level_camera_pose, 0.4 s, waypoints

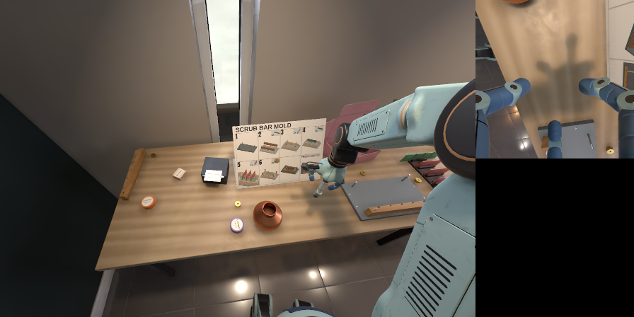R 314 582 350, -1 100 -1, 56 1 83, 65, tips 0 -41 147, 35 20 146, -35 20 147. Base. Head 8 50. Camera 746, 0 77 64, 100 0 0
R578646338499600499556501583065t500500500i500500500m500500500 B500500500 E500500

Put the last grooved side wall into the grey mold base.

R538646340499600499575501566065
